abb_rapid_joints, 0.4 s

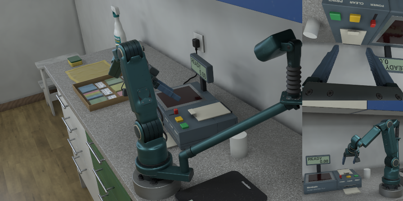R joints -47 6 123 -48 69 125, 278 20 1093, 43 -56 -71, 79 61 0, 64. Camera -987 -478 1715, 82 38 -42, 36 -92 -13
MoveAbsJ [-46.8,6.4,123.0,-48.3,69.1,125.0], vmax, fine, tool0;
g_MoveTo 63.9;

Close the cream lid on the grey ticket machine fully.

Stop;
